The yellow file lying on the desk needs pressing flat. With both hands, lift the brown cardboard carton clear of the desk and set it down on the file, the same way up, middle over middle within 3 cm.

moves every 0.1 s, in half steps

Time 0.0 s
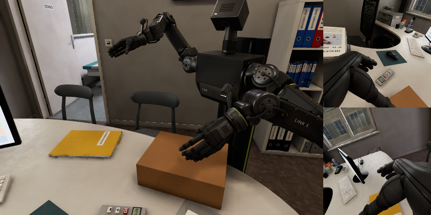C524 R451528463458550425414503551081t513490603i518589604m503590605r489590602l476588586e505497556 L519575361439565546555492583081t513510603i518411604m503411605r489410602l476412586e629577365

R501498501 L501498501
Lt506497501i500497499m500499500
Lt531478501i501492497m500492499r500497499
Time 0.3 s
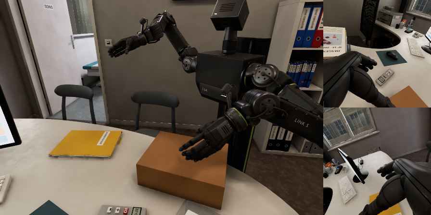C524 R451528463458550425414503551081t513490603i518589604m503590605r489590602l476588586e505497556 L519575361439565546555492583081t513510603i518411604m503410605r489410602l476412586e628577365

Lt548452489i503480488m500481496r499490496l498496498
Lt541431472i504474481m500470487r497477488l495492494
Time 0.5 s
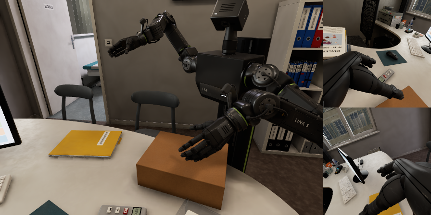C524 R451527463458550425414503551081t513490603i518589604m503590605r489590602l476588586e505497556 L519575361439565546555492583075t544490604i519403601m503401604r489406601l476411585e628577365

Lt508427461i504477481m500472483r496474483l492487489
Lt487449470i502487487m500486490l492488488
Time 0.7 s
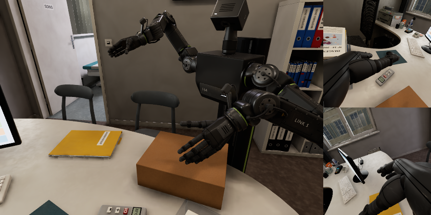C524 R451527463458550425414503551081t513490603i518589604m503590605r489590602l476588586e505497556 L519575361439565546555492583045t567440579i521386589m503380594r487387591l472405581e628577365

Lm500492493r498491491
Lt489490494i500496495m501496496
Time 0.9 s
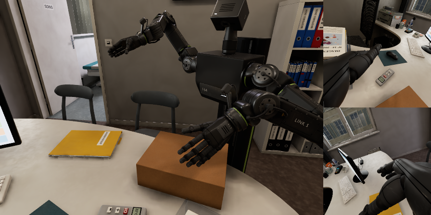C524 R451527463458550425414503551081t513490603i518589604m503590605r489590602l476588586e505497556 L519575361439565546555492583028t555420566i522383586m503375590r485381585l468400576e628577365

Lt494495498i500497496r500498498
Rt506503501i500503499m500501500 Lm500499498
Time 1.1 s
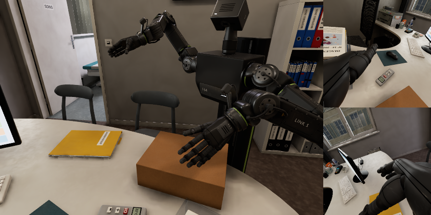C524 R451527463458550425414503551081t513490603i518589604m503590605r489590602l476588586e505497556 L519575361439565546555492583025t550415563i522382585m504372587r485379582l467399575e628577365

Rt531522501i501508497m500508499r500503499
Rt548548489i503520488m500521494r499511496l498504498
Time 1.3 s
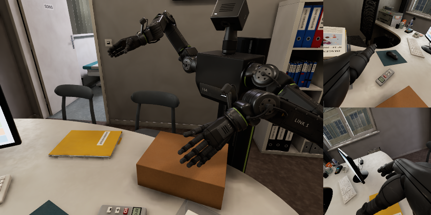C524 R451527463458550425414503551081t524495605i518592603m503592605r489591602l476588586e505497556 L519575361439565546555492583024t547413563i522382585m504372586r485378582l467399575e628577365

Rt541569472i504526481m500528489r497523487l495508494
Rt508573461i504523481m500524486r496525483l492513489
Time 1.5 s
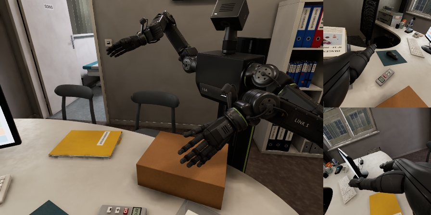C524 R451527463458550425414503551069t554522600i520602598m503605602r489598600l475589585e505497556 L519575361439565546555492583024t547413563i522382585m503371585r485378582l467399575e628577365

Rt488551470i502513487m500517487l492512488
Rt483526485m500510491r499508493
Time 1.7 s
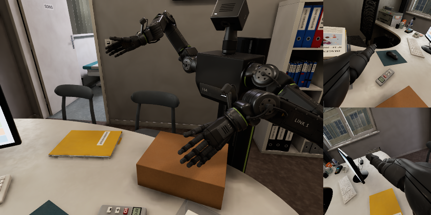C524 R451527463458550425414503551031t559577568i522617586m503623591r486617586l469599577e505497556 L519575361439565546555492583024t547413563i522382585m503371585r485378582l467399575e628577365

Rt488510494i500504495r500504497
Rt493504498i500503496r500503498
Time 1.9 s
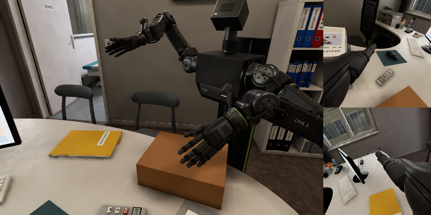C524 R451527463458550425414503551025t550585564i522617585m503628586r486621583l467601575e505497556 L519575361439565546555492583024t547413563i522382585m503371585r485378582l467399575e628577365

R503496503t496502499 L501494501
R503484503e499486499 L501484501e500486500
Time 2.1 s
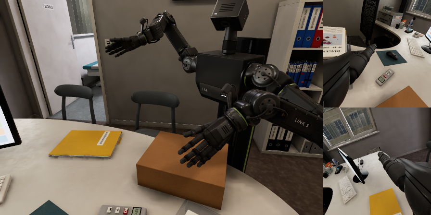C524 R451527463458550425414503551024t547587563i522618585m503628586r485622582l467601575e505497556 L519575361439565546555492583024t547413563i522382585m503371585r485378582l467399575e628577365

R501468501e499468499 L501468501e500470500
R501452501e499454499 L501452501e499454499
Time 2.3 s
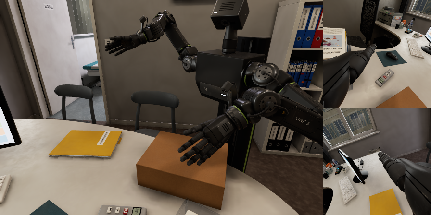C524 R451525463458550425414503551024t547587563i522618585m503628586r485622582l467601575e505494556 L519573361439565546555492583024t547413563i522382585m503371585r485378582l467399575e628575365

R501438501e501448499 L503438503e496448498
R503440503e503448500 L503440503e496448498
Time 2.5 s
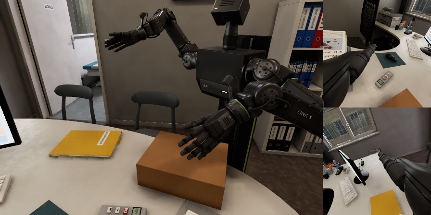C524 R451522463458550425414503551024t547587563i522618585m503628586r485622582l467601574e506490556 L519570361439565546555492583024t547413563i522382585m503371585r485378582l467399575e628570365

R501444504e501448499 L501444501e497450500
R500446503e500448500 L501446501e497450500
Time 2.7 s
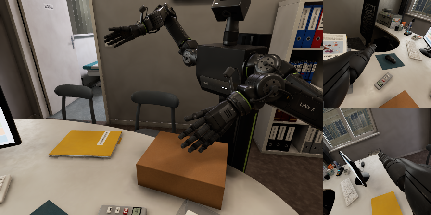C524 R451515463458550425414503551024t547587563i522618585m503628586r485622582l467601574e506486557 L520563361439565546555492583024t547413563i522382585m503371585r485378582l467399575e628566364

R501448501e499448499 L500446503e497450500
R501450501e499448499 L500448503e497450500
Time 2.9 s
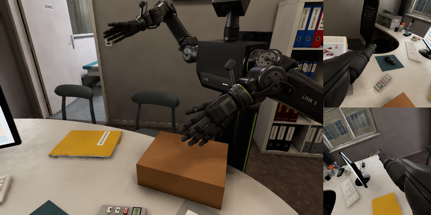C524 R451510463458550425414503550024t547587563i522618585m503628586r485622582l467601574e506481557 L520559361439565546555492583024t547413563i522382585m503371585r485378582l467399575e628561364

R501450501e499448499 L501448501e499450501
R501448501e499448499 L501448501e500450500
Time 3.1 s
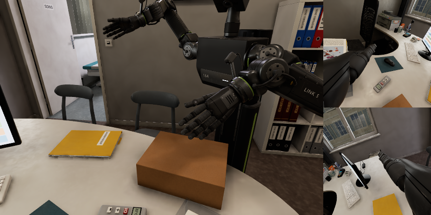C524 R451506463458550425414503551024t547587563i522618585m503628586r485622582l467601574e506477557 L519554361439565546555492583024t547413563i522382585m503371585r485378582l467399575e628557364

R501448501l500502498e499448499 L501448501e500450500
R503454503e497450500 L501454501e501450501
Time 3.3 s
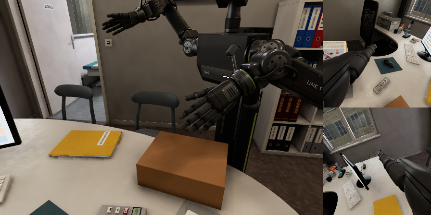C524 R451502463458550425414503551024t547587563i522618585m503628586r485622582l467602574e506472556 L519550361439565546555492583024t547413563i522382585m503371585r485378582l467399575e628552364

R503466503l500502498e494456500 L501466501e503458503
Rl499502498
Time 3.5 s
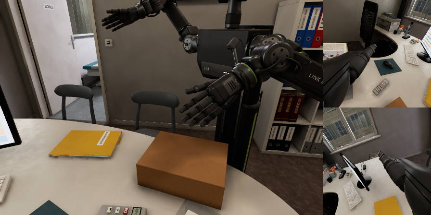C524 R451498463458550425414503551024t547587563i522618585m503628586r485622582l467603572e506468557 L519546361439564546555492583024t547413563i522382585m503371585r485378582l467399575e628548365

hold
hold
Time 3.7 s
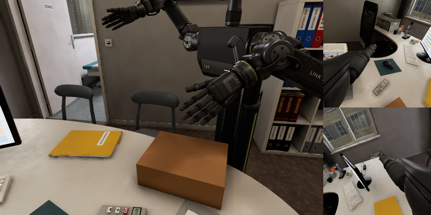C524 R451498463458550425414503551024t547587563i522618584m503628586r485622582l466604571e505467556 L519546361439565546555492583024t547413563i522382585m503371585r485378582l467399575e629547365

L501496501
hold
hold
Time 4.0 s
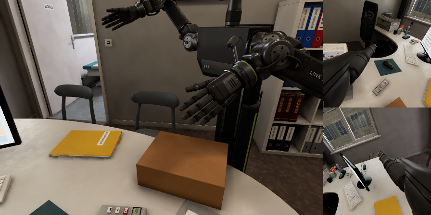C524 R451498463458550425414503551024t547587563i522618584m503628586r485622582l466604571e505467556 L519546361439565546555492583024t547413563i522382585m503371585r485378582l467399575e628547365

hold
R498500504
R489506515496500496500
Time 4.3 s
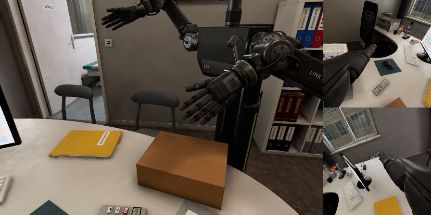C524 R451498463458550425414503551024t547587563i522618584m503628586r485622582l466604571e505467557 L519546361439565546555492583024t547413563i522382585m503371585r485378582l467399575e628547365

R477516531494502490500e494524527
R464532550488502481500i501502497e492542545
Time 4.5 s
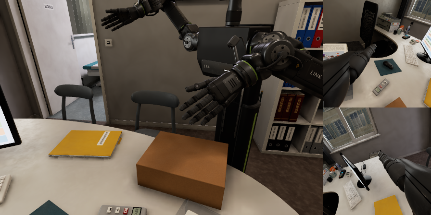C524 R449499464459550424414506551024t547587563i522618584m503628586r485622582l466604571e505469559 L520546361439564546555492583024t547413563i522382585m503371585r485378582l467399575e628547365

R454552562483500475500e487562557
R449574569476498467500e479588570
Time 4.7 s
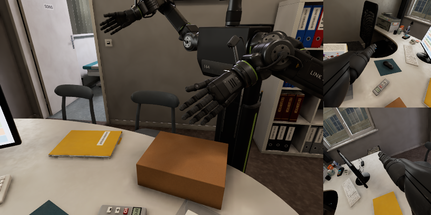C524 R446503469462550422415514550024t547587563i522618584m503628586r485622582l466604571e504474564 L520546361439564546555492583024t547413563i522382585m503371585r485378582l467399575e628547365

R451600565470492460500e474614574
R462626547465486454500e469638568
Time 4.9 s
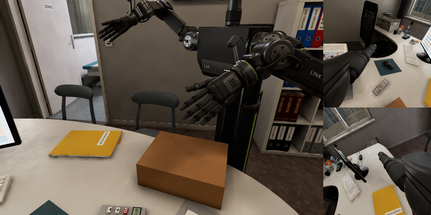C524 R441510475469547417416528547024t547587563i523618584m503628586r485622582l466604571e502483570 L520545361439564546555492583024t547413563i522382585m503371585r485378582l467399575e629547365

R476646521462480454500e464658553
R488658495466474458500e458674531
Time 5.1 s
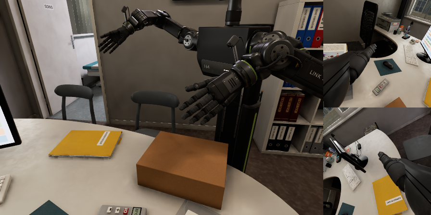C524 R439519478477542412418541541024t547587563i523618584m503628586r485622582l466604571e499496576 L519545361439565546555492583024t547413563i522382585m503371585r485378582l467399575e628547365

R496664469474470467500e453684507
R512668436483462478500e452692479
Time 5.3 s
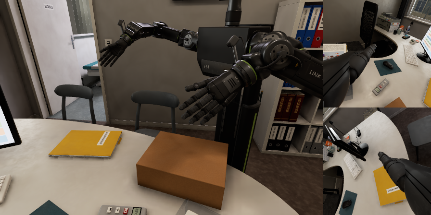C524 R438536476492533406422557526024t547587563i523618584m503628586r485622582l466604571e495512577 L519545361439565546555492583024t547413563i522382585m503371585r485378582l467399575e628547365

R537666400488456484500e451686447
R567654361492446491500e449676415
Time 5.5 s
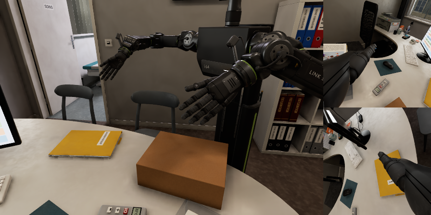C524 R440551469506528404423562514024t547587563i523618584m503628586r485622582l466604571e491529574 L519545361439565546555492583024t547413563i522382585m503371585r485378582l467399575e628547365

R598636333493438495500e450654389
R624614321494434502500e457630373
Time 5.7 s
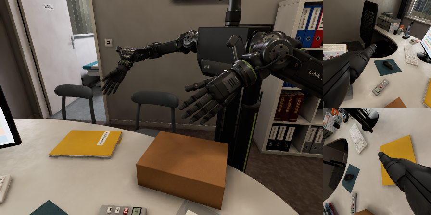C524 R448564455524526406423564498024t547587563i523618584m503628586r485622582l466604571e486543565 L519545361439565546555492583024t547413563i522382585m503371585r485378582l467399575e628547365

R643588323495434507500e464604366
R649564339495436512500e471580368
